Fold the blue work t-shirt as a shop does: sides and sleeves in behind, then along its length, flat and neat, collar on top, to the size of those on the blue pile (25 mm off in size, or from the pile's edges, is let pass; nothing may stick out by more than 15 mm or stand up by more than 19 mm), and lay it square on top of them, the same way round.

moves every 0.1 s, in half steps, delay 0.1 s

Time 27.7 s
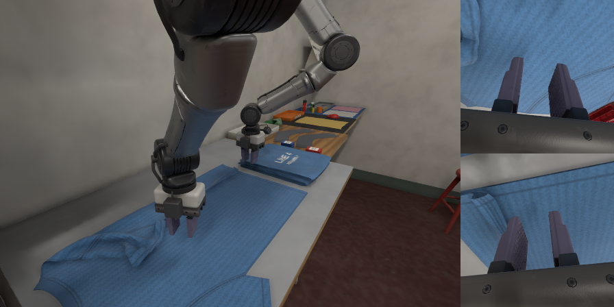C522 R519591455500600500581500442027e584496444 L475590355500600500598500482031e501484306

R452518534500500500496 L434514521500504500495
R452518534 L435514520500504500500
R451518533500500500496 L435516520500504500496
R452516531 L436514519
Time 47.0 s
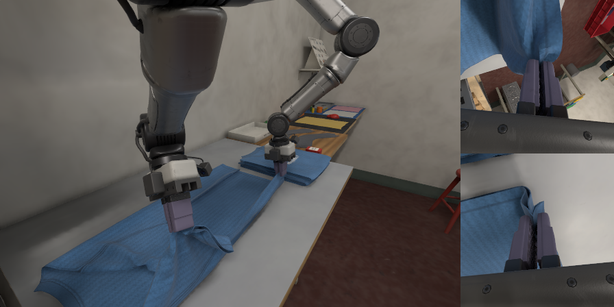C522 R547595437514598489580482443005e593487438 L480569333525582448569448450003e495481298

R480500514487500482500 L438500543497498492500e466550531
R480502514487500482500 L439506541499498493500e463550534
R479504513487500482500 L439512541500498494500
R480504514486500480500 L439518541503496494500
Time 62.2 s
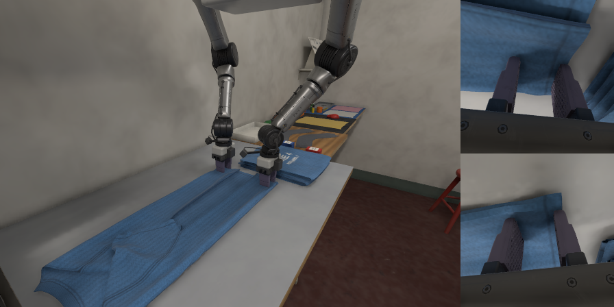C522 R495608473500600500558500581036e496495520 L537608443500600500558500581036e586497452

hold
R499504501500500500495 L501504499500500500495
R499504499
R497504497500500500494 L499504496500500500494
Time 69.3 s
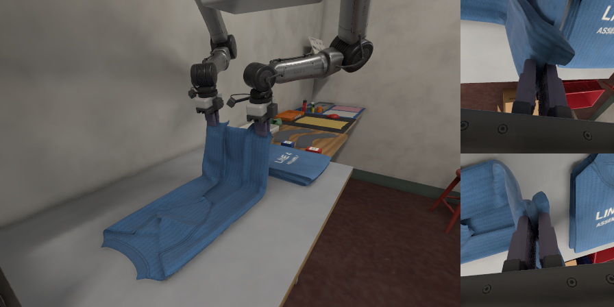C522 R486556461513597518556477579008e494487530 L529556431513597518557478579008e597493452

B522500500
B536500500
B548500500
B556500500
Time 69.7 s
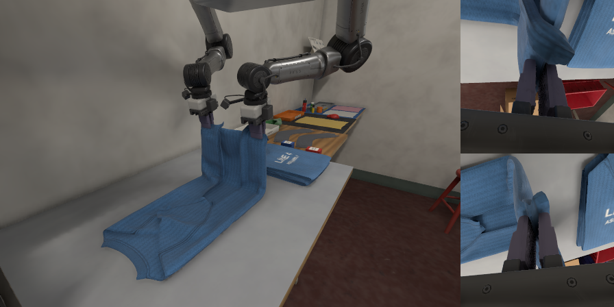C522 R480556452513597518556477579008e490487523 L522556422513598518557478579008e592493445

B559500500
B559499500
B555499500
B547500499
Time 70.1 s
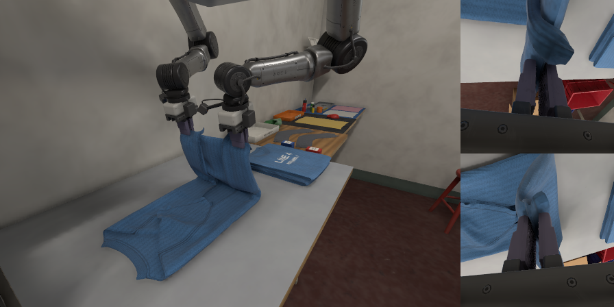C522 R464556431513597518556478579008e475487502 L507556401513598518557478579008e578493424

B535500499
B522500500
hold
hold
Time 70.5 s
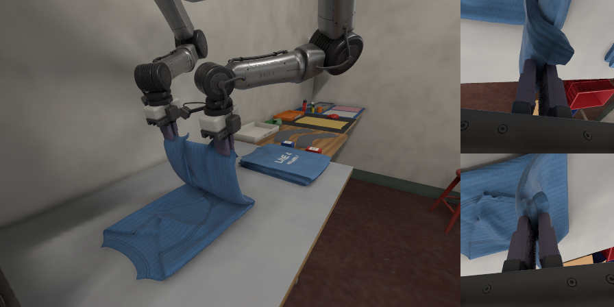C522 R456556420513597518557478579008e465487489 L499556390513598518557478579008e568493411

hold
hold
hold
hold
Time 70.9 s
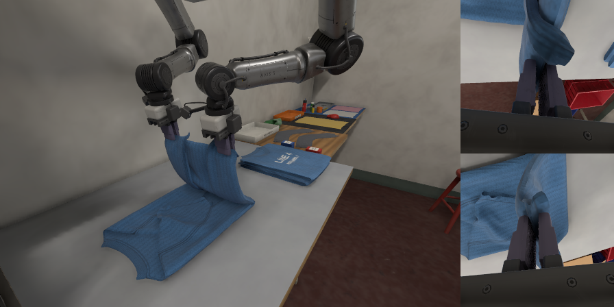C522 R457556421513597518557477579008e466487489 L500556391513597518557478579008e568493411

hold
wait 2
R494508494501500499500 L494508494501500499500
R487518487504500499500 L487518487506500497500
R480524480506500497500 L483524480506500497500
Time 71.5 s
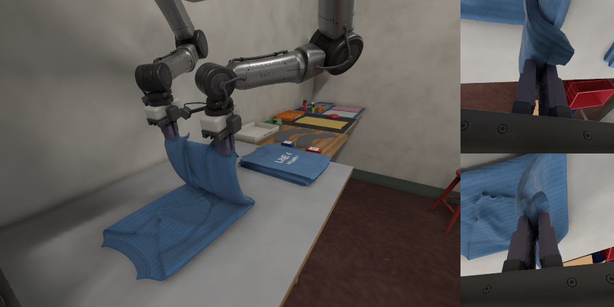C522 R457556420514597519556477579008e465488488 L499557390514597518557477579008e567494411

R482526479507500496500 L483526477507500496500
R483530477507500496500 L483528477507500496500
R482534473507500496500 L480532475506500494500
R480536472507500493500 L480536472507500493500
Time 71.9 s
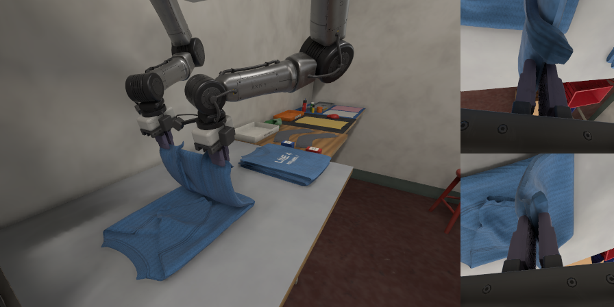C522 R453562416516596523556472578008e462495482 L496562386516596523556472578008e561499407

R479536470508500494500 L479538470508500494500
R477538469508500494500 L479540470508500494500
R480542469510500493500 L479540470510500493500e457530461
R477542469511500491500 L476542468513500493500
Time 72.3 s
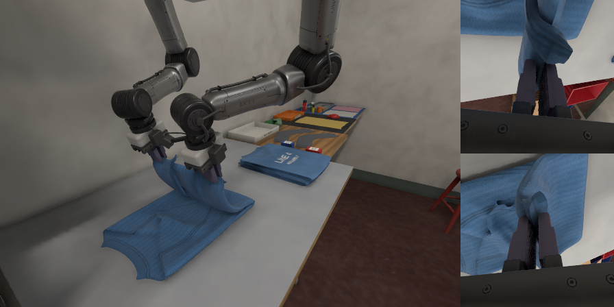C522 R448571409521594529554465576008e458503472 L491571379521594529554465576008e552505401

R476542468511500491500 L476542465511500491500
R474542466510500493500e481530439 L477542466510500493500
R476542468510500493500 L476542468510500493500
R477542466510500493500 L477542466510500493500
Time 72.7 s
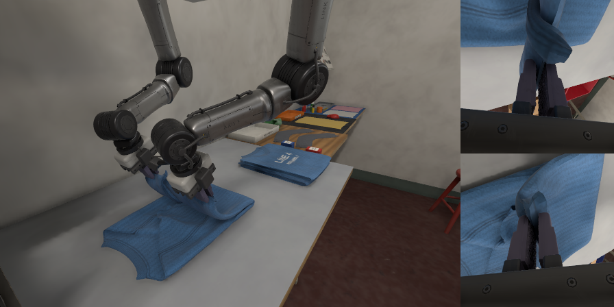C522 R443580402526589536552455573008e453510459 L486580372526589536552455573008e541511392

R473542465508500494500 L474540463508500494500
R473538465507500496500 L474538466507500496500
R476538465507500496500 L474538466507500496500
R477536466507500496500 L474536466507500496500e462512437
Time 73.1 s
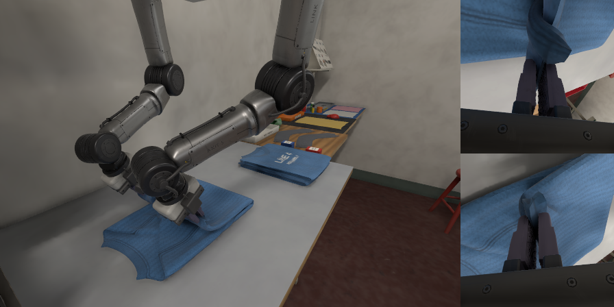C522 R438589395530585542549448570007e447515446 L481589365531585542550448569008e531514382

R476532468507500496500 L476532465507500496500e469512429
R476530468507500496500 L480530466506500494500e466506438
R477528469504500496500 L480528469504498496500
R479526473503500497500 L479526473506500497500
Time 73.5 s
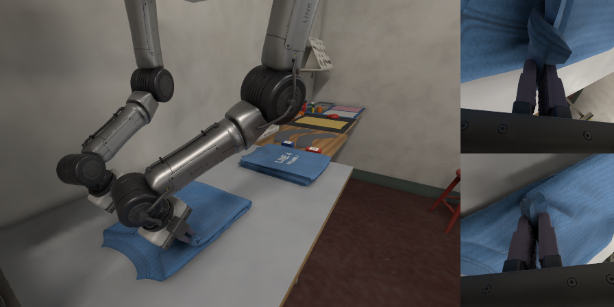C522 R433597388533582547547442566007e441518433 L476597358534582547548442566008e522517368

R482524476504500499500 L480524475504500499500e462496451
R484520476506500497500 L483520477504500499500e467494448
R486516477 L487516479503500497500e470494456
R490510487501500499500 L493510487
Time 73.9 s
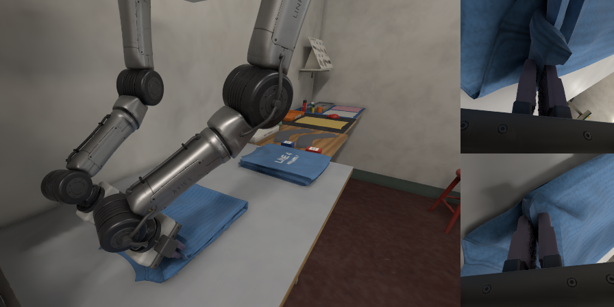C522 R429602382535579550546439564007e436518421 L471602352536579550546439564007e514516357

hold
L501500501
hold
hold
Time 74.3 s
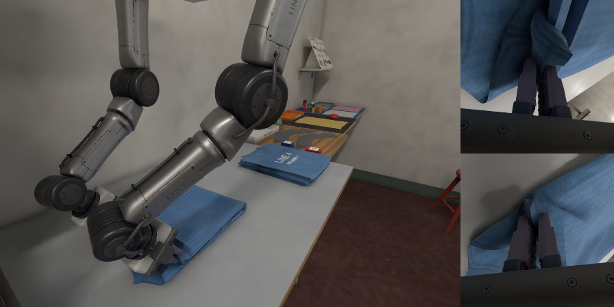C522 R428603381536578550546438564007e435518418 L471603351536579550546438564007e511515354

hold
hold
L501500501
hold
hold
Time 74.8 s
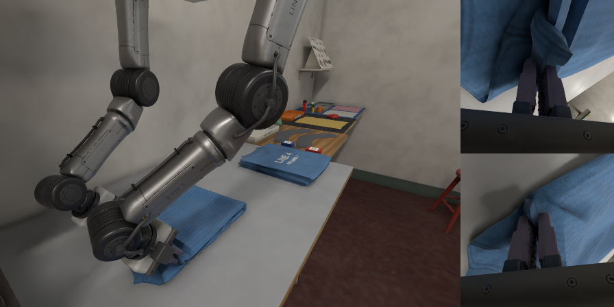C522 R428603380536579550546438564007e435518418 L471603351536579550546438564007e511515354

hold
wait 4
R500500494 L501500496
R500500489 L503500494
R501500484 L506500491
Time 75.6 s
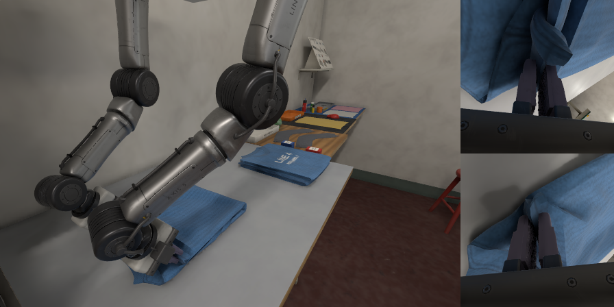C522 R428603380536579550546438564007e435518418 L471603351536579550546438564007e511515354

R501500487499500501507 L506502491499500501506
R500502492493500504500 L501502493493500504500
R499504493486500509513 L499502496487500510512
R497504497483500511500 L497504497484500513500
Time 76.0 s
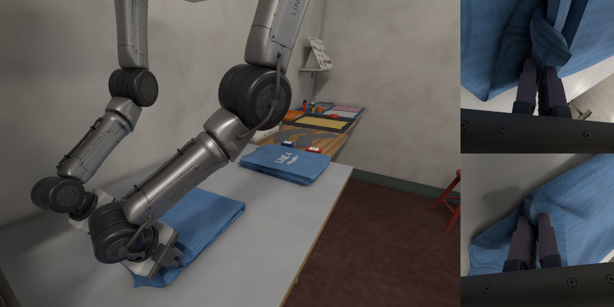C522 R428603377535580548547440565007e435518417 L471603349535580548547440565012e513516354

R497502497482500513517 L497504497483500511506
R496502496484500513500 L494502494483500511500
R494502494484500513500 L494502494483500511500
R496502493483500511500 L497502494483500511500
